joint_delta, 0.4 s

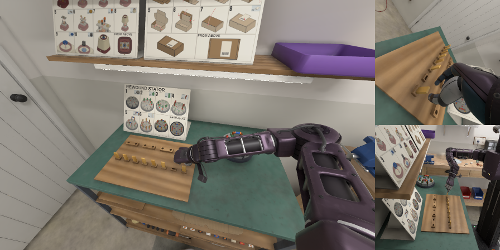R joints 87 44 -106 125 46 -47 22, 451 -35 942, 32 -12 -94, 34 94 0, 13, tips 13 22 104, 13 57 105, 5 36 62, -8 33 55, -18 33 50. Torso joints 687. Base. Head -7 39. Camera 136 -13 1419, 77 -10 -63, -13 -99 0

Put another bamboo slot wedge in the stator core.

R461495497484456511507500t500500500i500500500m500500500r500501499l500500500 B500500500 E501501
